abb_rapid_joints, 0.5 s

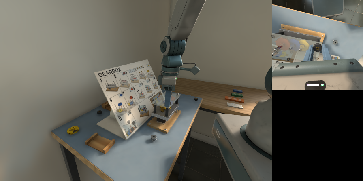R joints -5 20 -42 138 28 30 123, 338 -177 986, 0 0 -100, 5 100 0, 25. Torso joints 599. Base. Camera 345 320 1231, 24 -90 -37, -97 -25 -1
MoveAbsJ [-5.0,20.2,-42.0,137.7,28.2,30.0,122.7], vmax, fine, tool0;
g_MoveTo 24.8;
Set_torso [598.6];
Set_base [0.0,0.0,0.0];

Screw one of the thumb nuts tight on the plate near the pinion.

MoveAbsJ [-1.4,19.4,-37.9,137.6,25.1,29.3,109.5], vmax, fine, tool0;
g_MoveTo 39.8;
